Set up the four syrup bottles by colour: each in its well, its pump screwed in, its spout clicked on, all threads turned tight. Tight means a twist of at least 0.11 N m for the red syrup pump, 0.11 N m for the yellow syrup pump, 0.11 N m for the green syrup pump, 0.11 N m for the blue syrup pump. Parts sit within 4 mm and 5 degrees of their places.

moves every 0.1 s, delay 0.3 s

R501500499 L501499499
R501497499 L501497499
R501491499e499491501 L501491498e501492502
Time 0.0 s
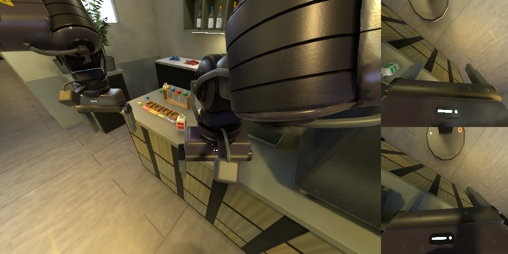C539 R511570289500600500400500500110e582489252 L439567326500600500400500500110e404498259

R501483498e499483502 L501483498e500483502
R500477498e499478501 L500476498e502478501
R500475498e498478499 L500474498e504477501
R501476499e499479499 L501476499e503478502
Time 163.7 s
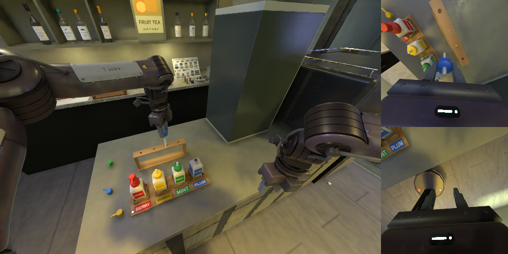C539 R565610298500600500600500509044e622532254 L471599357500600500513500599036e429519294

L542500481500452500500e530494498
L540501482500453500500e529499499
L532503486500460499500e523503501
L520506490500472499500e515504501
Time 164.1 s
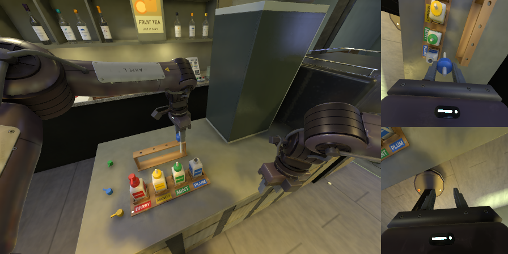C539 R564610298500600500600500509044e622532254 L491599350500600500443500582036e439517294

L509505495500484499500e509504502
L501503497
L499501498
L499500498500500500500
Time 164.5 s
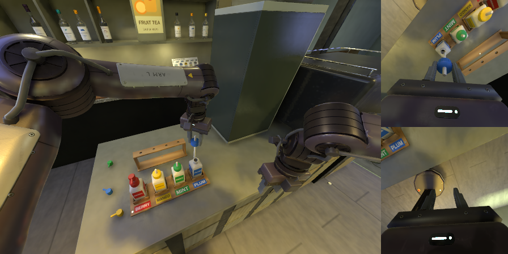C539 R564610298500600500600500509044e621532254 L505601344499600500407499537036e448517294

hold
hold
hold
hold
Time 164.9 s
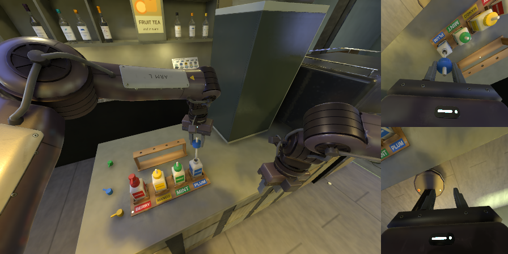C539 R564610298500600500600500509044e622532254 L506602343500600500405500532036e449517294

hold
hold
hold
L498500498
hold
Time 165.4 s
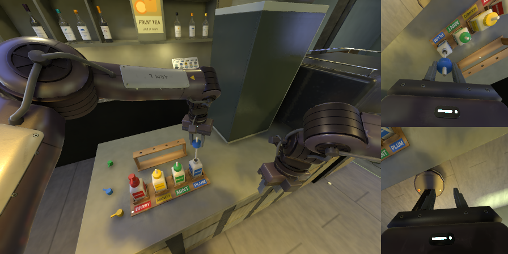C539 R564610298500600500600500509044e622532254 L506602343500600500405500532036e449517294

hold
L498500499
L498507499
L498517499
L498528499
L499536499
L499539499e503520509
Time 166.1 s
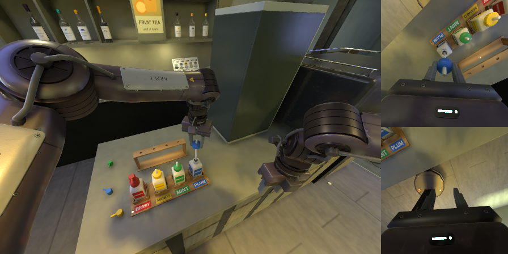C539 R564610298500600500600500509044e622532254 L506604343500600500405500532036e448518295

L499537498e504519508
L499528498e503515506
L498519498
L499512498
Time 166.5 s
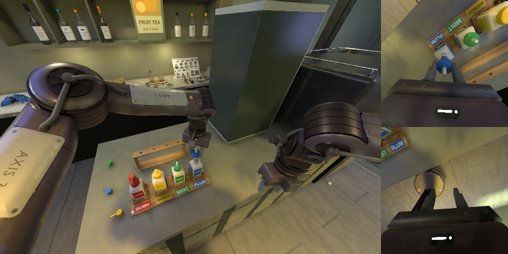C539 R564610298500600500600500509044e622532254 L506620343500600500405500532036e448525299

L499507499
L499503499
hold
hold
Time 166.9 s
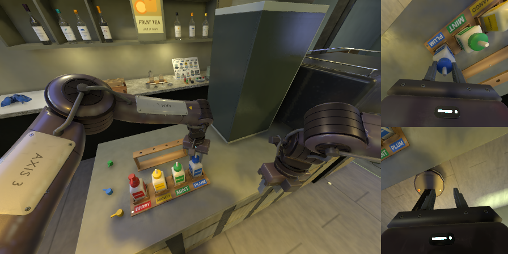C539 R564610298500600500600500509044e622532254 L506628343500600500405500532036e448531301

L499503499500513500500
L499503499500525500500
L499503498500521501500
L499499498500507500500
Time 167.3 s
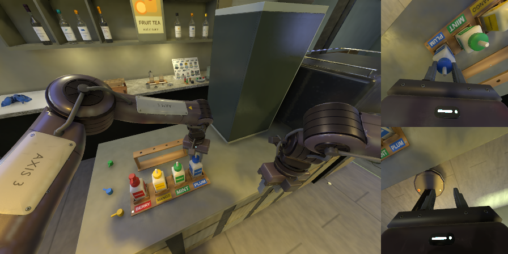C539 R564610299500600500600500509044e622532254 L506628344500600500406500534036e448531301

L498498498500487500500
L498498498500470500500
L498499499500463500500
L498500499500464500500
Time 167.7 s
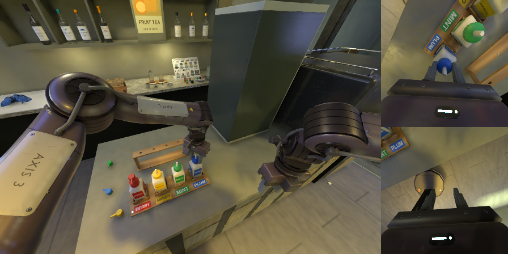C539 R564610298500600500600500509044e622532254 L505629343500600500415500552036e449530300

L499500499500478500500
L499499499
hold
hold
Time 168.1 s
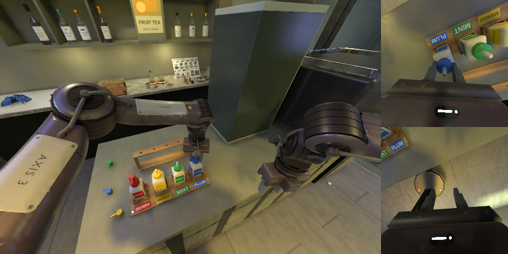C539 R564610298500600500600500509044e622532254 L505629343500600500400500504036e447535302

L499502498
L499504499500503500500
L499503499500522500500
L498501499501543500500
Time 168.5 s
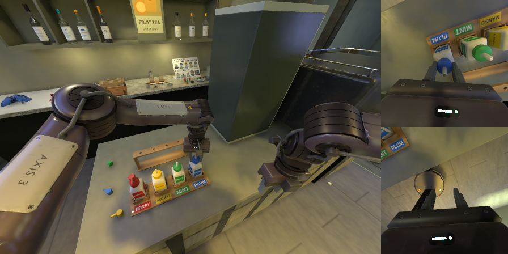C539 R564610298500600500600500509044e622532254 L505629343500600500400500502036e447535302

L498501499501553500500
L499501499500555500500
L499501499500555500500e511487494
L499501498500555500500
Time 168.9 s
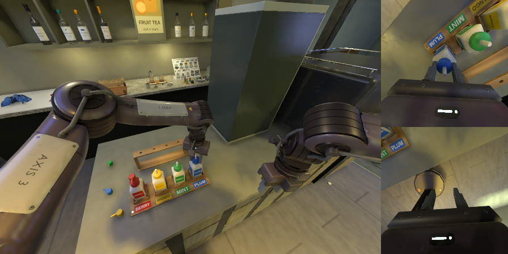C539 R564610298500600500600500509044e622532254 L506630343500600500410500544036e448534302

L498501498501554500500e507492496
L498501498500554500500e503499499
L498501499500554500500e501503501
L498501498500554500500e502502500
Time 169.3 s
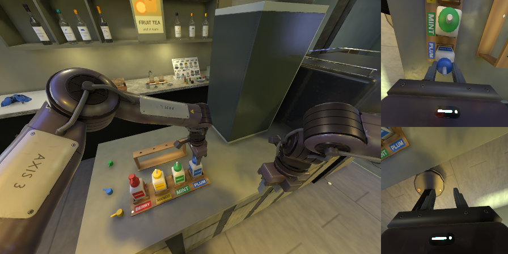C539 R564610298500600500600500509044e622532254 L506630343500600500472500596036e451528300

L498501498500555500500e503501500
L498501498500555500500e502502501
L498501499500554500500e502503501
L498501499500554500500e502503501
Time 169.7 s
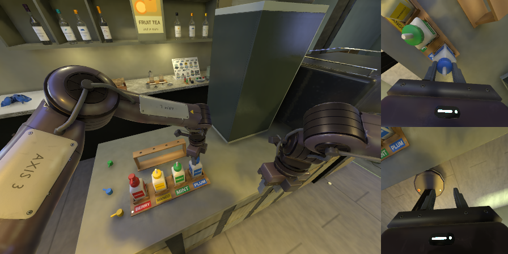C539 R564610298500600500600500509044e622532254 L506630343500600500551500586036e452527299

L498501499500554500500e503501500
L498501499500553500500e502502500
L498501498500554500500e502503501
L498501499500554500500e502503501
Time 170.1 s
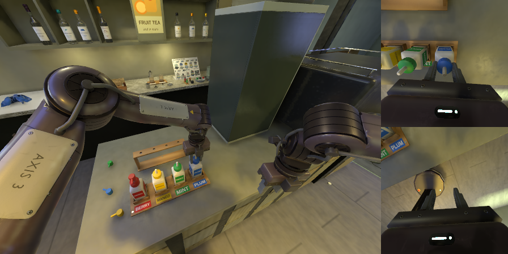C539 R564610298500600500600500509044e622532254 L506631343500600500598500520036e451527299

L498501499500554500500e503501500
L498501499500554500500e502503501
L498501499500554500500e503503501
L498501499500554500500e503503501
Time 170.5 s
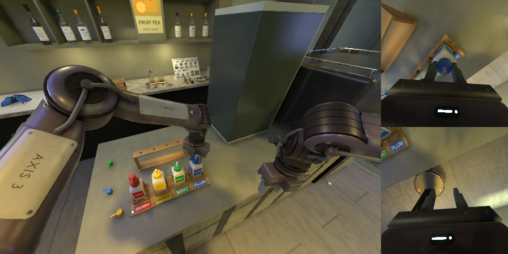C539 R564610298500600500600500509044e622532254 L505631343500600500582500442036e451527299

L499501499500554500500e503503501
L499501499500554500500e503503501
L498501499500554500500e503502500
L498501499500553500500e505500499
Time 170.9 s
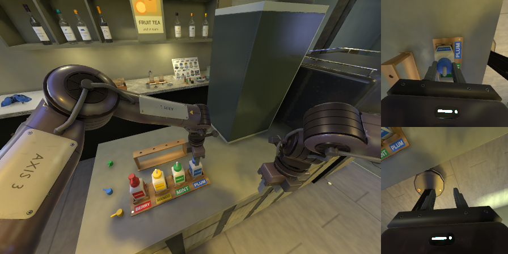C539 R564610298500600500600500509044e622532254 L505631343500600500512500401036e451527299

L499501499500553500500
L499501499500550500500
L499501498500532500500
hold
